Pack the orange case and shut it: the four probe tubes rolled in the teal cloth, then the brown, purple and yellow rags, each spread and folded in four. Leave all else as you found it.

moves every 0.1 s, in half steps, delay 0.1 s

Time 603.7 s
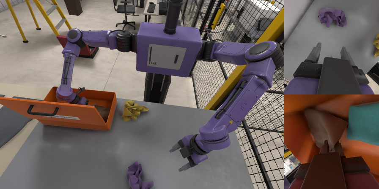C552 R427696363553585496416553507022e408607437 L545652281465593486463500593066e613567348

R474474503
R467466504
R463460502
R465456503
R472452502500500504500
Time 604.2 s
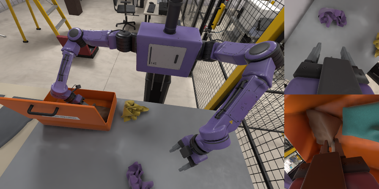C552 R420690363553585495416553507022e408607440 L545652281465593486463500593066e613567348

R483450503501500512500
R499450502503500521500
R515454501503500530500
R527458500505500536500e504492520
R531460500504500538500
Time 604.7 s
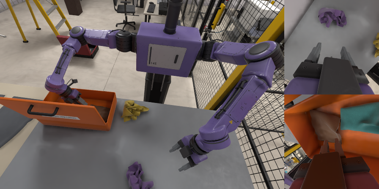C552 R418679364543590496410543507022e410607445 L545652281465593486463500593066e613567348

R530464499502500537500
R523468498502500532500
R518476500502500523500
R511484501502500514500
R506490501501500507500
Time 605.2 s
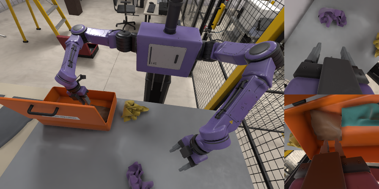C552 R423672364518598498402518508022e410606448 L546652281465593486463500593066e613567348

hold
R503498499
hold
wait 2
R507496499501498503500
R516488499
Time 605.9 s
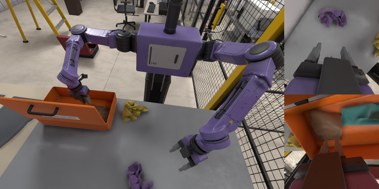C552 R424670364514599499401514509022e410605447 L545652281465593486463500593066e613567348

R532478498
R546466498500500504504
R567454495499500506500
R584444492501500507504
R596442489498500508500
